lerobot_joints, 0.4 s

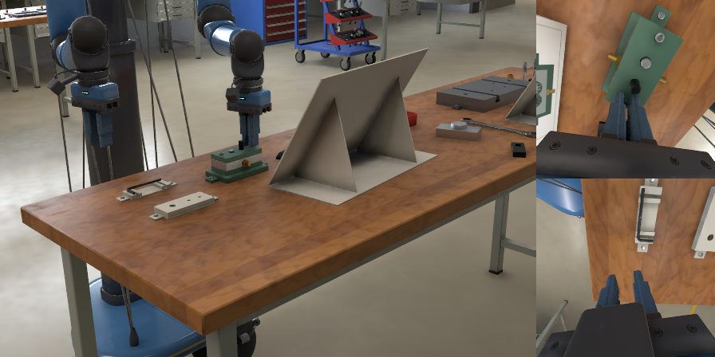R joints 21 0 111 0 -111 -125, 401 -341 132, 0 0 -100, 97 23 0, 24. L joints -27 18 76 0 -95 130, 497 2 72, 0 0 -100, -98 -22 0, 8. Torso joints 816. Base. Camera 1734 -1095 571, -69 64 -34, 69 73 -3
{"right_j1.pos": 21.5, "right_j2.pos": -0.5, "right_j3.pos": 111.4, "right_j4.pos": 0.2, "right_j5.pos": -110.8, "right_j6.pos": -124.5, "right_grip.pos": 26, "left_j1.pos": -27.1, "left_j2.pos": 18.3, "left_j3.pos": 76.3, "left_j4.pos": 0.0, "left_j5.pos": -94.7, "left_j6.pos": 129.8, "left_grip.pos": 9, "t1.pos": 815.6, "forward.pos": 0.0, "left.pos": 0.0, "turn_left.pos": 0.0}

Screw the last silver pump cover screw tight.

{"right_j1.pos": 21.5, "right_j2.pos": -0.5, "right_j3.pos": 111.4, "right_j4.pos": 0.2, "right_j5.pos": -110.8, "right_j6.pos": -124.5, "right_grip.pos": 26, "left_j1.pos": -27.1, "left_j2.pos": 18.1, "left_j3.pos": 76.8, "left_j4.pos": 0.2, "left_j5.pos": -94.8, "left_j6.pos": 78.3, "left_grip.pos": 0, "t1.pos": 815.8, "forward.pos": 0.0, "left.pos": -0.1, "turn_left.pos": 0.0}
